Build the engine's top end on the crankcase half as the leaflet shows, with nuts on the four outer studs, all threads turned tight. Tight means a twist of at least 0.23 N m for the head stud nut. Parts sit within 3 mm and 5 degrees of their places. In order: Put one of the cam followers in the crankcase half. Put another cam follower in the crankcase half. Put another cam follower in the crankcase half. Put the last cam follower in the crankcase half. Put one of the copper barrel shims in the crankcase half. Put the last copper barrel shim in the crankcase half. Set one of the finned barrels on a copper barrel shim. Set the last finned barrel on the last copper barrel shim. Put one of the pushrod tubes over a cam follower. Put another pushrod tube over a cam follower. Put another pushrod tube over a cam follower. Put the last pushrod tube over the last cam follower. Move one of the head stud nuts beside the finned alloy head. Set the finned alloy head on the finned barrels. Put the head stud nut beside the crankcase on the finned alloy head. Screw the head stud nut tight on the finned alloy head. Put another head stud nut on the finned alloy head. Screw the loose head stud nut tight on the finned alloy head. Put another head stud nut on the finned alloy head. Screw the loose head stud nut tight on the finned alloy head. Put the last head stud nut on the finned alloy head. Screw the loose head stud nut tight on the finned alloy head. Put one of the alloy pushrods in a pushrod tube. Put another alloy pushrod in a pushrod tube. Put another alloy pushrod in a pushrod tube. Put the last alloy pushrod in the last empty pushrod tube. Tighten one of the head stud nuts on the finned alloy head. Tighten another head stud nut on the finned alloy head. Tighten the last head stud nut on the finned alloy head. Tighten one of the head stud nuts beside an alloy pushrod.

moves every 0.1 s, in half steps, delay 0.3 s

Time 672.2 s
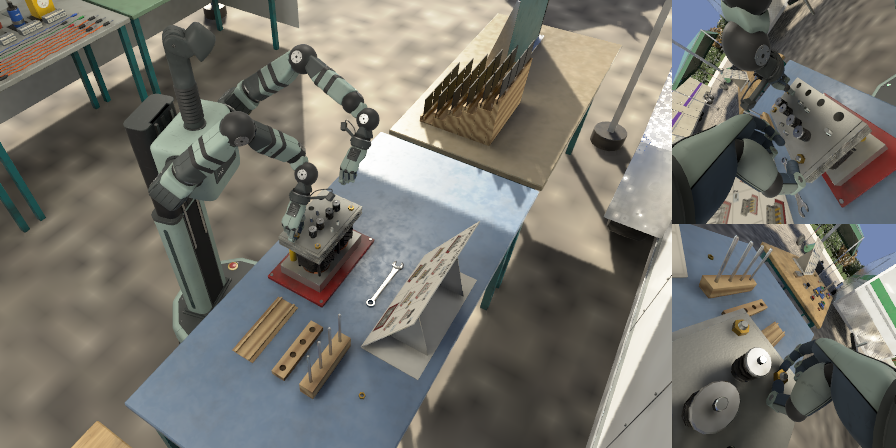C548 R463806520499600500451500413007t514526591i516553593m505538553r492535548e429713534 L504785560501600499552500585015t514480591i514442591m505463563r492466555e469719630

Ri499505499m500500505r500499505
Rt500498500i499502500m500500505
Rm500500505r500499505
Rm500499504
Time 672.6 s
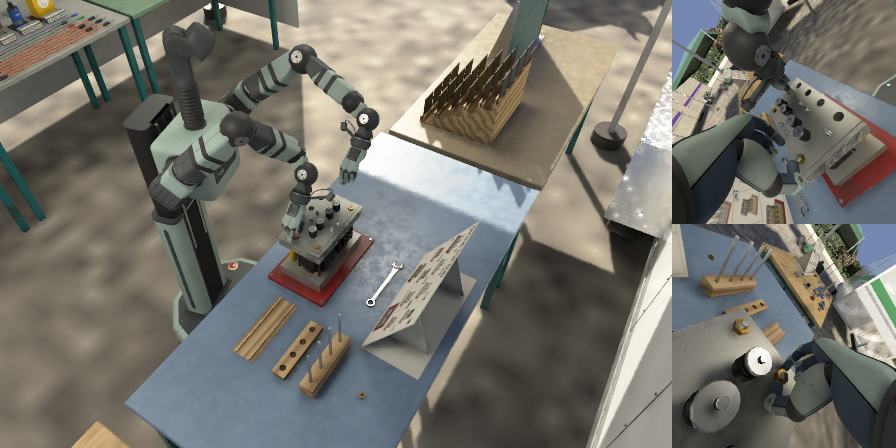C548 R463806520499600500451500413013t514522590i515558592m505537554r492535549e429713534 L504785560501600499552500585015t514480591i514442591m505463563r492466555e469719631

Rm500499504
hold
hold
R498498500500464500500
